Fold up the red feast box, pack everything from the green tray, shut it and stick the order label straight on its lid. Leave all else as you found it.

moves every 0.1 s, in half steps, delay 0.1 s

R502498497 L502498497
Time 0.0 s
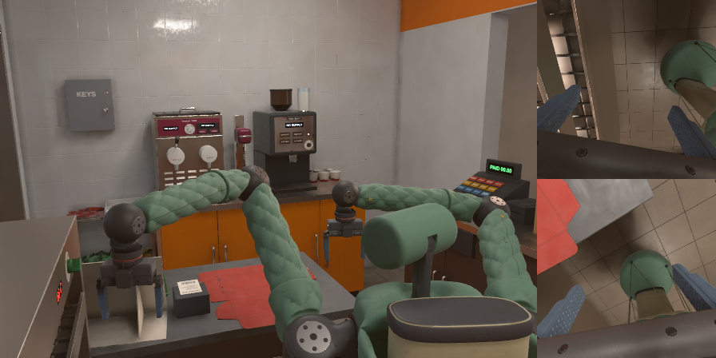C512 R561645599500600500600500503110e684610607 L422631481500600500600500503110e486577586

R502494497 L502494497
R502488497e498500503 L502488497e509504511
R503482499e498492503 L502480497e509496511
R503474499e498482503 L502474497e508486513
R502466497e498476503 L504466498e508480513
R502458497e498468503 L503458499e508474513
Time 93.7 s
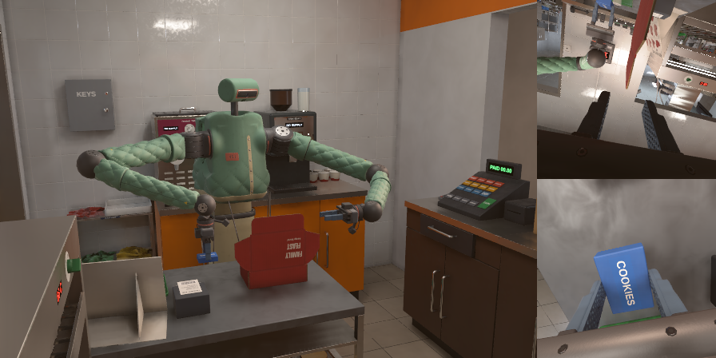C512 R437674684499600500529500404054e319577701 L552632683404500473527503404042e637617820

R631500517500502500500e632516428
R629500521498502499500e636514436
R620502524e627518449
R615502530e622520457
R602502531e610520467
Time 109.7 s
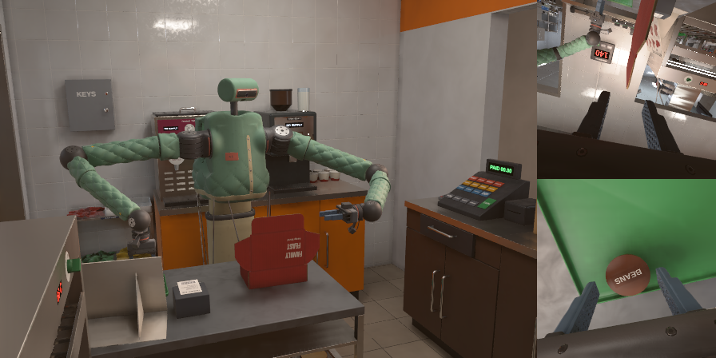C512 R367691683502600493404500472073e274578754 L551632683404500473527503404042e637617820

R501526503
R501506506500500500483
hold
R501496503
hold
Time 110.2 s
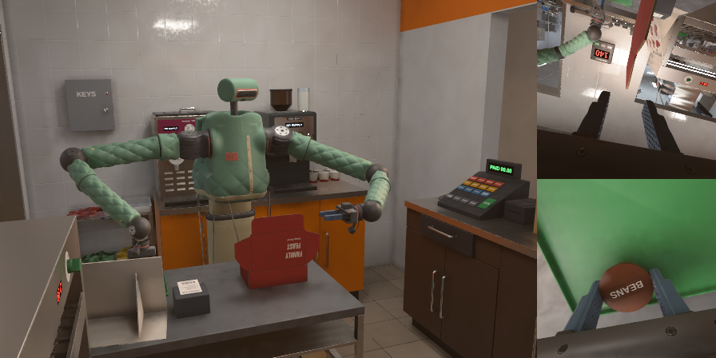C512 R366697683502600494404500472058e276579751 L551632683404500473527503404042e637616820

R502490501
R502448501
R503406502
R514392505
R534406504
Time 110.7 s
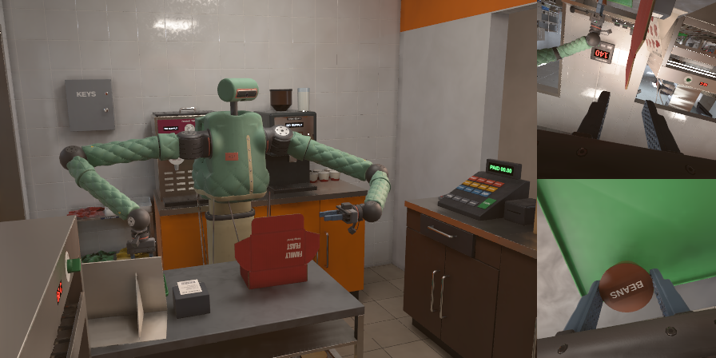C512 R366688682502600494404500473058e274578755 L551632683404500473527503404042e637617820

R568438500
R600466496e545504407
R622490496e563506383
R637494495e578504369
R639496499e587508370
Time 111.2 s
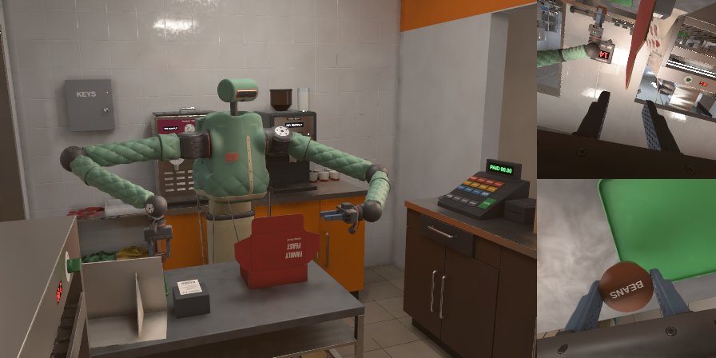C512 R385674682502600494404500473058e280577744 L551632683404500473527503404042e637617820

R637498502e593510375
R634496502e601514380
R633496501e607512387
R634498500e616514391
R635498498e625516396
